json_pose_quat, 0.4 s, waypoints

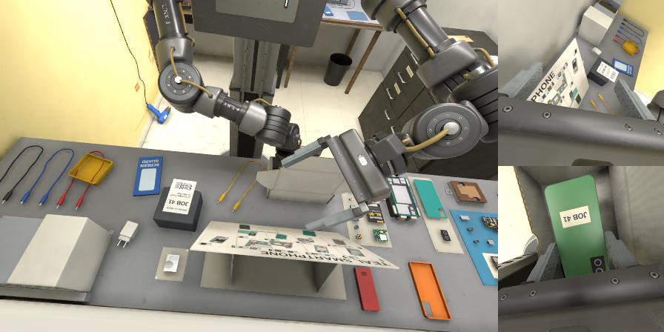R 369 206 923, -3 38 -92, 100 8 0, 70. L 617 144 1243, 28 -77 -57, -92 -39 7, 110. Base. Camera 807 55 1584, -55 -1 -83, -13 99 7
{"right": {"position": [0.369, 0.206, 0.923], "rotation": [0.144, -0.666, -0.720, -0.131], "gripper": 0.070}, "left": {"position": [0.617, 0.144, 1.243], "rotation": [0.280, 0.747, -0.477, 0.368], "gripper": 0.110}, "base": [0.000, 0.000, 0.000]}

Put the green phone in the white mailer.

{"right": {"position": [0.369, 0.205, 0.878], "rotation": [0.144, -0.666, -0.720, -0.133], "gripper": 0.066}, "left": {"position": [0.616, 0.143, 1.244]}}
